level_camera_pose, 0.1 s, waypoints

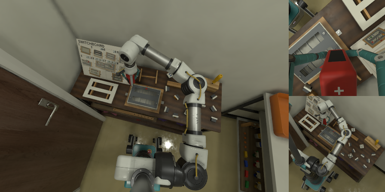R -90 768 408, -5 100 0, -12 -1 99, 39, tips 0 -28 198, 26 12 198, -17 11 197. Base. Camera 953, 0 93 36, 100 0 0
R478692352495600500488499599039t500500500i500500500m500500500 B500500500

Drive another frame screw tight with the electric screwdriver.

R478693352495600499489501599024t500533490i459472480m530479485
